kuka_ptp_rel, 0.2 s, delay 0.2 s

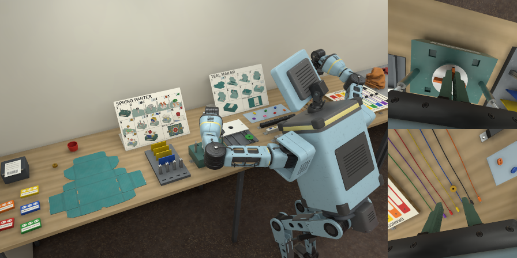R joints 138 65 -91 65 -89 105 -151, 533 -571 979, 0 0 -100, 48 88 0, 40. L joints 129 63 -90 105 95 -95 30, 497 353 905, -1 0 -100, 22 98 0, 5. Torso joints 330. Base. Camera -564 1241 2002, 66 -48 -58, -59 -80 -1

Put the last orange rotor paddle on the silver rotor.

R: PTP_REL {A1 0.01, A2 -0.05, A3 0.00, A4 0.01, A5 -0.01, A6 0.02, A7 0.05}
L: PTP_REL {A1 -0.51, A2 0.20, A3 -0.14, A4 0.09, A5 -0.37, A6 0.51, A7 -0.15}
L: GRIP(0.0)
